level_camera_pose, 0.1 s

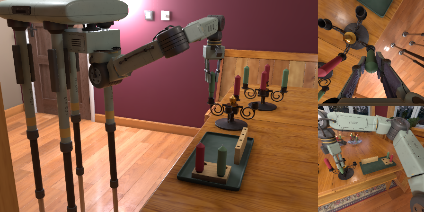R 243 335 1470, 0 100 0, -99 0 -15, 25. Base. Camera 1324, 0 30 95, 100 0 0
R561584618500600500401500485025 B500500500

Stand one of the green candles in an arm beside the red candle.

R561585617500600500401500484018
